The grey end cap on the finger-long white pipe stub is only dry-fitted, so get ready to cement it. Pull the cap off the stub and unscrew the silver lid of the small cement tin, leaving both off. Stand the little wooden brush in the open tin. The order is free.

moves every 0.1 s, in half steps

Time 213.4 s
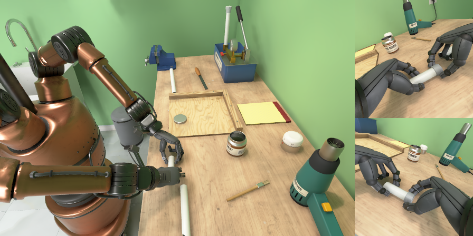C538 R489635348498585553600500503026t513519604i520557606m505558605r492534556e399562304 L489636365502585447400500497021t513478605i520445606m506444605r491466555e414545414

Rt500499500i500500499m500495500 Lt500497500i500506500m500505500
Rt500501500i500498500m500499500 Lt500500499i500501499m499505500
Rt502521494i499490497m499492496r500500498 Lt501487496i499506497m499504498
Rt505540482i497480493m499484491 Lt504467486i498515494m499512494r500500498
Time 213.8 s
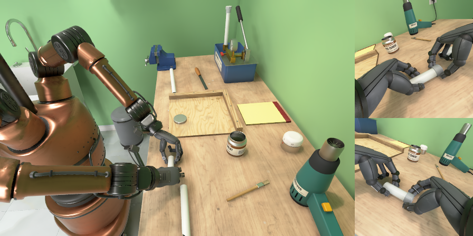C538 R489635348498585553600500503023t513520604i520555605m505555605r492534555e399562304 L489636365502585447400500497018t513478605i520447605m505447605r491466555e414545415

Rt507548470i496474488m499477487r500500497 Lt507454472i496524489m499520488
Rt507546471 Lt507453468i496526487m499522487r500500498
Rt507546471i497472487m499476487r500500498 Lt506459475i495524489m499519489r500500498
Rr500500498 Lt506460476r500500498
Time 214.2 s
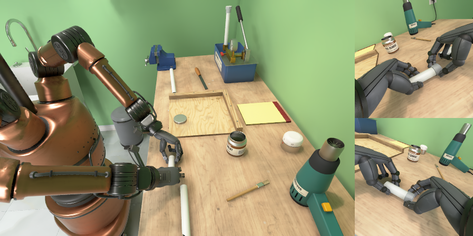C538 R489635348498585553600500503020t513522604i521555605m504554605r492534552e399562304 L489636365502585447400500497014t513474604i521447605m504447605r491466553e414545414

R499500498r500500498 L500500504m500519490r500500498
R500500496 L499498506r500500498
R500500493r500500498 L500498507t507457471i494526487m499521488r500500498
R501498490 L501500509t507455469i494527486m500522487r500499498
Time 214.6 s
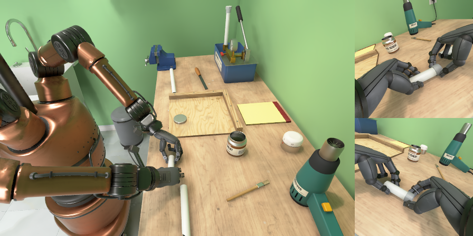C538 R489635348498584554600500504020t514522604i519555605m505554605r492534550e399563304 L489636365501584447400500497014t513474604i522447605m504448605r491466550e414545415

R500498488 L500500512i494528486r500499498
R500500488r500501498 Lr500499498
R500500486 L501500513
R501498483 L502500515
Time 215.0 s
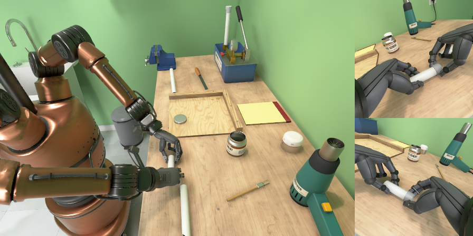C538 R489635348498584554600500504020t514522604i519555605m505554605r492535548e399563304 L488636366501584446400500497014t515474604i520446606m506447605r491465548e414545415

R501498483 L502500518
R500498493t505546471r500501499
R500500496 L500498504t505460476i496525488m499519489r500499499
R500500496 L500500504t504466483i496522491m499516492
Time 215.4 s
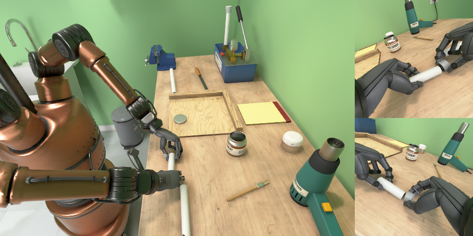C538 R489635345498585553600500503020t513522604i519555605m505554605r492535547e398564303 L489636368502585447400500497014t513474604i520447606m505447605r491465548e414544416

L499500506t504467483
R501500497
Lt506465482i492518492
L500498500t510465481
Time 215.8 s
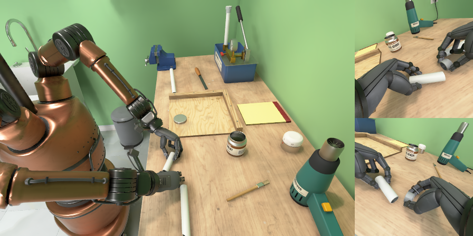C538 R489635344498585553600500503020t512522604i519555605m505554605r492536547e398564303 L489636369502585447400500497012t507474604i526452604m508446605r491464547e414544416

hold
Lt513465482i491516492m497518490
R497498499t505544473i497475488m499478487 L498500501500498500500t514468484i491515492m497516492
R493498497t504538480i498478491m499481490r500501500 L498500501500488500500t514473489i494513494m496512494
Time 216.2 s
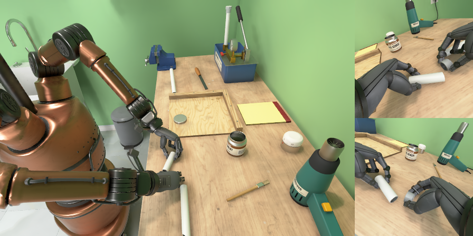C538 R489635344498585553600500503020t512522604i520555605m505554605r492536547e398564303 L489636369502585447400500496014t507474604i519449605m510447605r491464547e414544416

R487500494t503532486i498482493m500485493 L497502502500476500500t514477491i498511495m495510495
R480500491t504527490i496486495m500487494 L496500500502470499500t511480493i496512496
R479502490t505524491i494489496m499487494 L498500501502470499500t507482494i497512496m498507497
R484502489t506522493i496489496m499488495 L499500503500470500500t501483495m499505498
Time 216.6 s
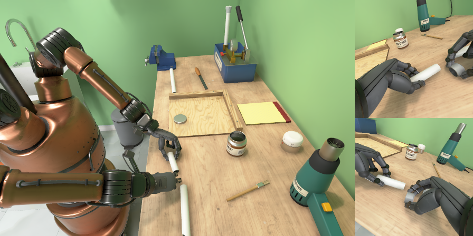C538 R486635343499585553600500503020t509522604i522554605m505556606r492537547e395563301 L489636369512585448403500477015t519475604i520446606m505449604r491464547e406545405

R489502490t505520493 L499500503500472500500t499485496i498512496m500503499
R493502493t504519494i497489496 L498500501t498486496
Ri497489497m500490496 L497500499502494499500
Rt503518495 Lt499486496i499510497m500502499
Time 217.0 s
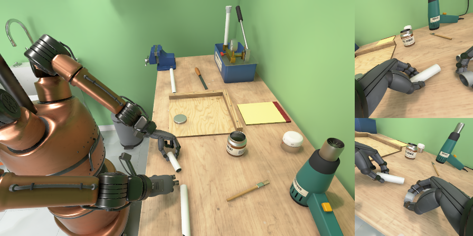C538 R484635341498585553600500503021t512521604i521554605m506556605r492537547e394563300 L489636370519585450407500465016t516476605i519446606m505448604r491464547e400547399

Ri497490497 Lt499487496
Rt503518495m499491497 L500500500500502500500
L501500502500514500500t499487496
L503500501501526502500
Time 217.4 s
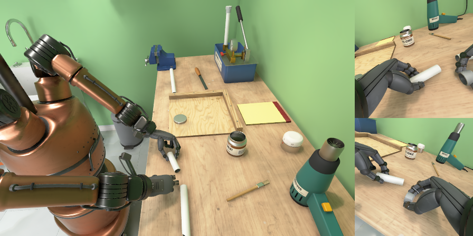C538 R484635341498585553600500503022t512521604i520555605m505555605r492537547e394563300 L489636370517585450405501468016t515476605i519446606m505448605r491464547e401547400

Rt502518495 L503500501499532503500m500504498
L503500501498534501500
L503500501499534498500t500485496
L502498499499532498500t500483494i499511496m500505498
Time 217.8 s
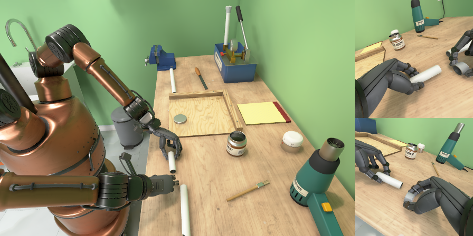C538 R484635341498585553600500503022t513521604i519555605m505555605r492537547e394563300 L489637370505585447400500492016t514476605i519447606m506448604r491464547e412544414

L502498499500520500500t500485496i499510497m500504499
Lt500488497i499509498m500503499
L500498500t501488497
hold
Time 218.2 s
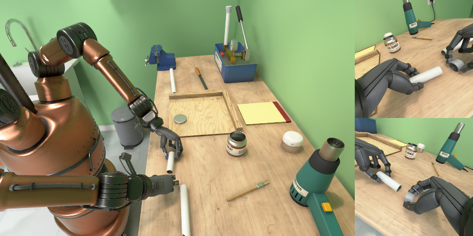C538 R484635341498585553600500503022t513521604i519555605m505555605r492537547e394563300 L489636370500585447400500501017t512476605i519447606m506447605r491464547e416544420

hold
hold
hold
L501500502
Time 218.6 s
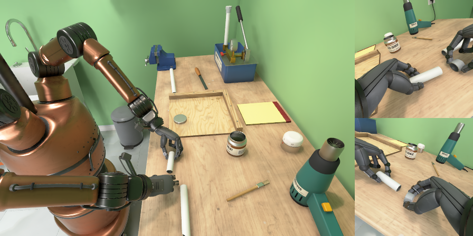C538 R484635341498585553600500503022t513521604i519555605m505555605r492537547e394563300 L489636370500585447400500500017t512476605i519447606m506447605r491464547e416544420

hold
hold
hold
Rt500509498i500495498m500496498 Lt501494498i500504498m500502499
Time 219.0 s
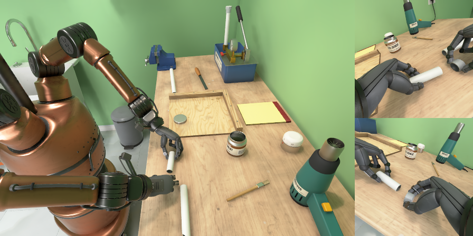C538 R484635341498585553600500503022t513521604i519555605m505555605r492537547e394563300 L489636370500585447400500500017t512476605i519447606m506447605r491464547e416544420

Rt500499500i500499500m500499500 Lt501500500i500501500m500501500
Rt500498500i500502500m500502500 Lt500502500i500498500m500498500
Rt500496500i499504500m500504500 Lt500504500i499496500m500495500
Rt500491500i500512500m500512500r500499502 Lt500509500i500488500m500489500r500501502
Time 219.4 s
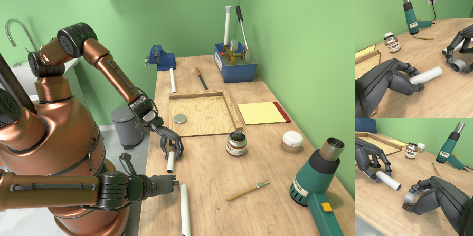C538 R484635341498585553600500503028t512517604i520558605m505558606r492537547e394563300 L489637370500585447400500500023t512480605i519444606m506443605r491464547e416544420

Rt500491500i500512500m500511500r500499504 Lt500509499i500489499r500501504
Rt500495500i500508500r500499504 Lt500506499m499494500r500501504
Rt500499500i500502500m500502500r500499505 Lt500502500i500498500r500501505
Rr500499504 Lr500501504
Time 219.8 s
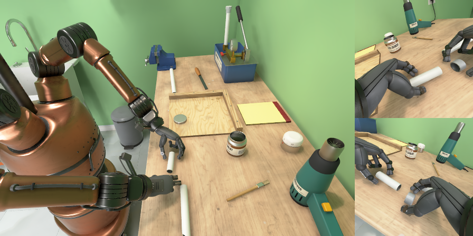C538 R484635341498585553600500503045t512511604i520568605m505567606r492535552e394563300 L489636370500585447400500500039t512487604i519435605m505436605r491465552e416544420

Rr500499504 Lr500501504
Rr500499502 Li501501500
Lm500499501
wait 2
R500488500 L500492500
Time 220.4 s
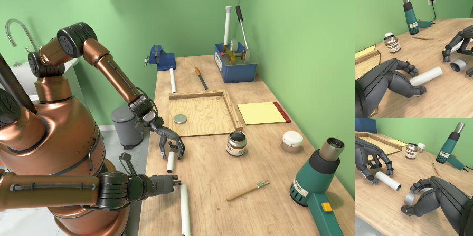C538 R484635341498585553600500503044t512511604i520567606m505567606r492534555e394563300 L489636370500585447400500500038t512487605i520435606m505436605r491466555e416543420

R500472500 L500478500
R506458498500504500500 L498462504
R517450494497510499500 L496448512497498499500
R534458486494518499500 L493446533494494499500
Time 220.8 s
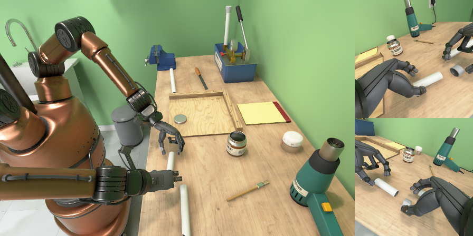C538 R485629341499585553600500501044t512511604i520567606m505567606r492534555e394557302 L489631371500585447400500500039t512487605i520435606m505435606r491466555e415538423

R548474479493528497500 L488458560489488498500
R556484476493534497500 L486468578486484497500
R558488475493536497500 L484470583486482497500e481456529
R559490474491536496500 L484468583487482499500e483458532
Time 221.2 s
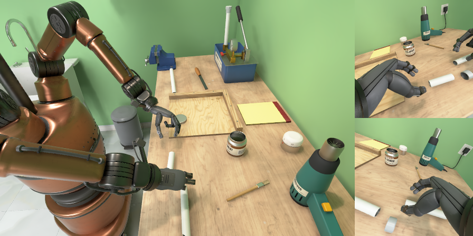C538 R496623336512587548598498480044t512511604i520567606m505567606r492534555e401547310 L487622384507580441400502490039t512487605i520435606m505435606r491466555e411528429

R559494474491536496500 L483468582486484497500e484462539
R559498474491536496500 L484470583486484497500e486466545
R559502474491534496500 L483470585486484497500e486468549
R559504474491534496500 L483470582487484499500e487470551
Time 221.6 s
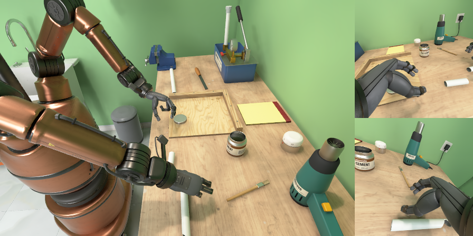C538 R511623329527589537588493453044t512511604i520567606m505567606r492534555e413541327 L483614404518572433403502476039t512487605i520435606m505435606r491466555e407520438

R558510472492536498500 L486472578487484499500e487474551
R558512472491536496500 L486474571487484499500e488478548
R559516474491536496500 L488476562489486498500e487480544
R556516476491534496500 L489480554492490498500e489484538
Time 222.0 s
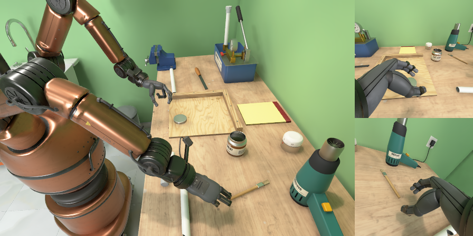C538 R523624324536590525575488435044t512511604i520567606m505567606r492534555e426546346 L480609417526566430406501466039t512487605i520435606m505435606r491466555e405515448

R551518479492532498500 L491484546492492498500e489488531
R541516483493526497500 L492488536493492500500
R532512487494520499500 L493490526494494499500
R518508491497512499500 L496492517
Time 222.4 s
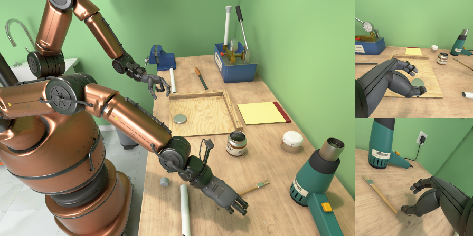C538 R533627319542590513559484421044t512511604i520567606m505567606r492534555e434560359 L479606427531562428408500460039t512487605i520435606m505435606r491466555e403513454

R508506497 L498496508
hold
hold
R497500499
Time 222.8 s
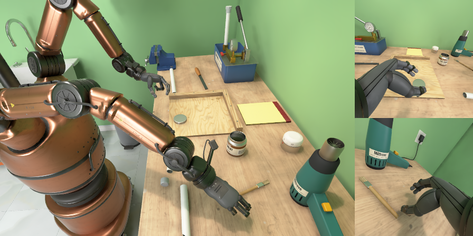C538 R535628319542590511557483419044t512511604i520567606m505567606r492534555e434563360 L478605428532562428409500459039t512487605i520435606m505435606r491466555e402513455

hold
hold
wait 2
Rt500498500i499503500m500496498
Rt500492501i497510501m499482489
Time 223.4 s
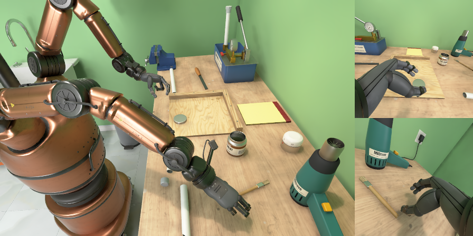C538 R535628319542590511557483419044t512510605i519569606m505564604r492534555e434562360 L478605428532562428409500459039t512487605i520435606m505435606r491466555e402513455

Rt500484500i495517500m499472473
Rt501482499i495518498m500476465
Rt501486498i496511497m501487472
Rt500493498
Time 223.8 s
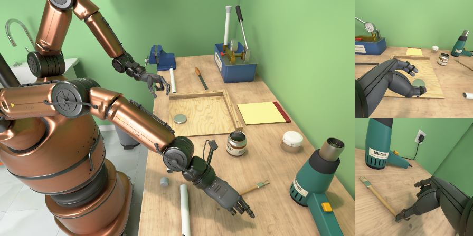C538 R535628319542590511557483419059t513491604i514588604m505537568r492534555e434562360 L478605428532562428409500459039t512487605i520435606m505435606r491466555e402513455

Rm501498494
Rm500500496
hold
Rm500501498
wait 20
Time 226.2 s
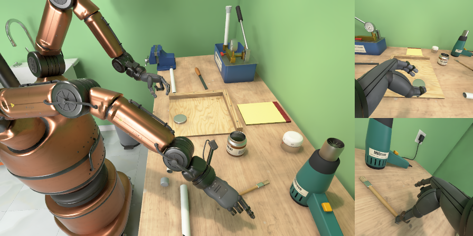C538 R535628319542590511557483419061t512490603i513589604m505537563r492534555e434562360 L478605428532562428409500459039t512487605i520435606m505435606r491466555e402513455

R502504506t500505501i499495501
R504510514t501511499i499486495
R508514521500502500500t501515493i500483489
R510514522t500515487i500487487
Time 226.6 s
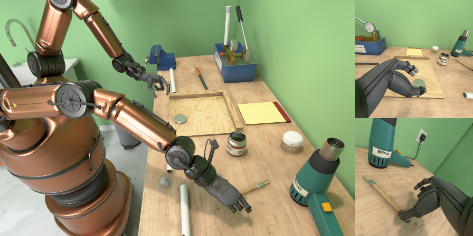C538 R536630321542590511556483419043t513500602i512574600m505537563r492534555e435565362 L478605428532562428409500459039t512487605i520435606m505435606r491466555e402513455

R509516525t500510489i501491492
R509516525t500511493i501490497
R508516523t501511497i501490499
R506516520t501507499i501495500
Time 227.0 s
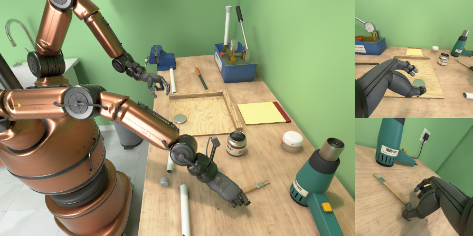C538 R538634326542590511556483419022t513515591i514562592m505537563r492534555e436570365 L478605428532562428409500459039t512487605i520435606m505435606r491466555e402513455

R504518514i500497500
R503520508
R502518503
R501516502t500502500i500499500
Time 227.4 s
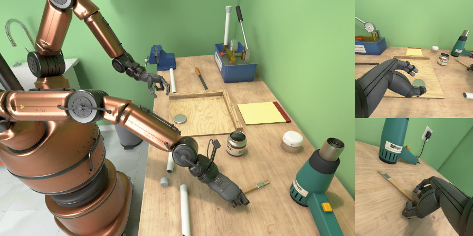C538 R539638329542590511556483419017t514518591i514559592m505537563r492534555e436574366 L478605428532562428409500459039t512487605i520435606m505435606r491466555e402513455

R500512500t500501499i501497499m500500499
R499512498t500502500i500499500m499500500
R497512499t500502499i501497499m500500499
R499512498t500501501i500501501m500500501
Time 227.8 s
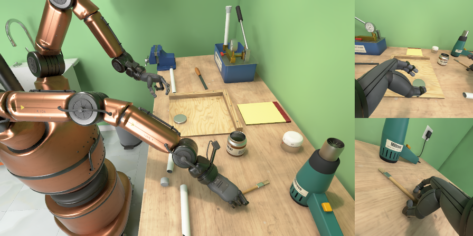C538 R539639329543590511556483419014t515521589i515556591m505537562r492534555e436576366 L478605428532561428409500459039t512487605i520435606m505435606r491466555e402513455

Rt499501501 L502500499
hold
R499510498t498499502
hold
Rt498504502i500495500
Rt499504501
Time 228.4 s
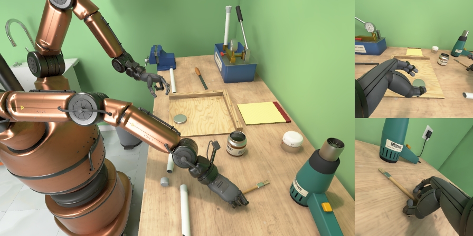C538 R539639329543590511556483419013t515522590i514557592m505537563r492534555e436576365 L478605428532561428409500459039t512487605i520435606m505435606r491466555e402513455

Ri500494500
Ri501494500
Rt499502501i501494500
Rt499502501i501494500
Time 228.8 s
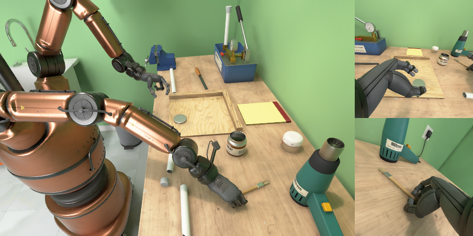C538 R539639329543590511556483419004t516526590i515549592m505537563r492534555e436576366 L478605428532561428409500459039t512487605i520435606m505435606r491466555e402513455

Rt499497501i501494500
Ri501494499
Rt499500500i500498498m500500499
Rt499504500i500497497m500500497r500500498
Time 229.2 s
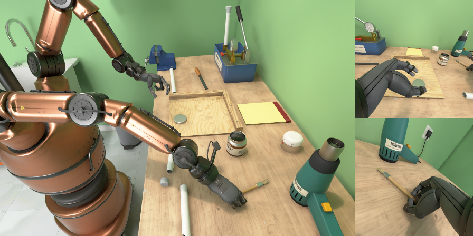C538 R539640328543590511556483419003t516525589i516545592m505537562r492534555e436576365 L478605428532562428409500459039t512487605i520435606m505435606r491466555e402513455

Rt499504499
Rt499505499i501497498m500500497r500500497
Ri501496498m500500497
Rr500500498
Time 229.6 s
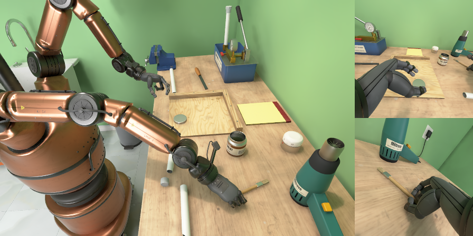C538 R539640329543590511556483419002t516527589i516546592m505537558r492534552e436576366 L478605428532561428409500459039t512487605i520435606m505435606r491466555e402513455

Rm500500497r500500498
Rr500500498
R499506498
R499500498m500500498r500500498
R499492498
R499478498
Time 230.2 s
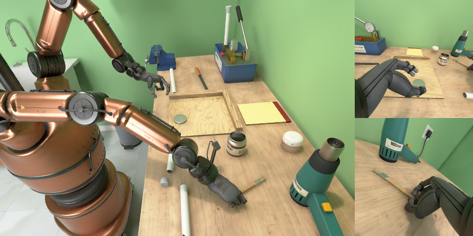C538 R539640328542590511556483419002t515527589i516545592m505537555r492534549e436575366 L478605428532562428409500459039t512487605i520435606m505435606r491466555e402513455

R500466500t500503500i500497499m500501498r500501499
R501460502t500502500i500498499m500501500r500502500
R500462500m500500501r500501501
R500474500m500499502r500500502
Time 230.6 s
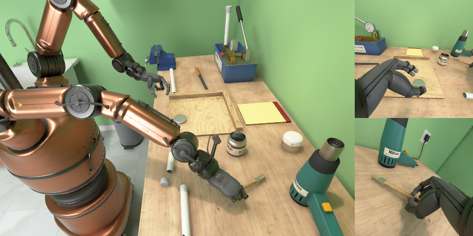C538 R539632328542590511556483419002t515527590i516546592m505537554r492535548e436569366 L478605428532562428409500459039t512487605i520435606m505435606r491466555e402513455

Rm500499502
hold
hold
R499478506488492503500
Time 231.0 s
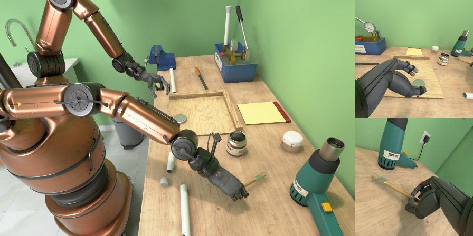C538 R539631328542590511556483419002t515527590i516546592m505536556r492535550e436568366 L478605428532562428409500459039t512487605i520435606m505435606r491466555e402513455

R498456511477484505500
R498444515473480506500
R498446515472478508500
R499446517470478509500
